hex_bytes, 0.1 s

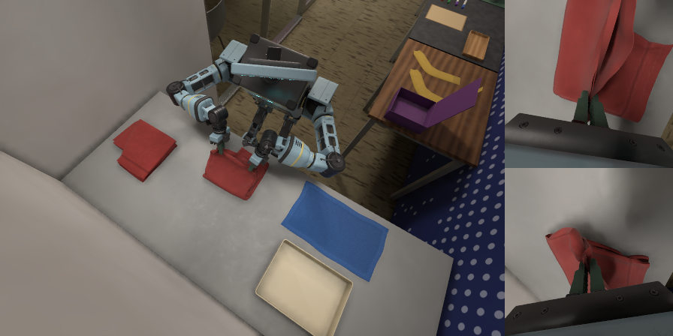R -118 1029 578, 3 92 -39, 47 33 82, 6. L 34 1021 480, -32 92 -21, 48 35 81, 6. Base. Camera 1907, 3 90 43, 100 -4 0

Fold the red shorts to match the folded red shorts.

80385E82F8508097ECF2A7F485E834860801812F4A800800800
